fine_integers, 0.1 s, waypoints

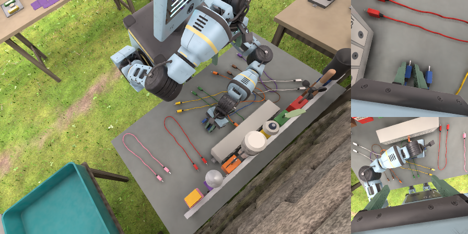R 363 42 434, 0 0 -100, 0 -100 0, 110. L 436 -106 17, -4 -50 -86, -100 7 1, 20. Base. Camera 680 -348 972, -40 14 -90, 61 78 -16
36326,4209,43351,-31405,-15,-9,11000,43565,-10569,1727,18446,-19825,4943,1973,0,0,0

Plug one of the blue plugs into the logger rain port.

36243,4189,43364,-31412,6,-3,11000,43671,-9699,1701,18450,-19821,4975,1973,45,36,5
